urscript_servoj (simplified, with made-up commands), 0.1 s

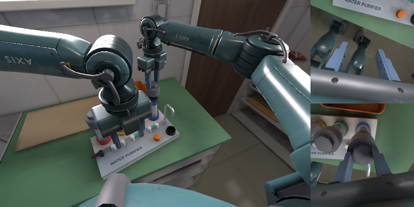R joints 95 23 -88 70 -87 95 -167, 560 -124 1048, 0 1 -100, 56 -83 -1, 36. L joints 113 15 -97 117 -72 80 116, 311 -3 1064, 2 0 -100, 30 -95 1, 54. Torso joints 428. Base. Camera 110 -20 1361, 71 -18 -68, -25 -97 0
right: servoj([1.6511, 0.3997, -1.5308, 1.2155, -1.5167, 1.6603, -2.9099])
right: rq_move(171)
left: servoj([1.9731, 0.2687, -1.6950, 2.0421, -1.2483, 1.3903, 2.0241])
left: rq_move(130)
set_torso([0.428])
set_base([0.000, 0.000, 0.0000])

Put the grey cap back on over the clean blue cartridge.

right: servoj([1.6513, 0.4016, -1.5297, 1.2143, -1.5158, 1.6606, -2.9102])
right: rq_move(193)
left: servoj([1.9731, 0.2816, -1.6905, 2.0681, -1.2361, 1.3857, 2.0442])
set_base([0.000, 0.000, 0.0001])
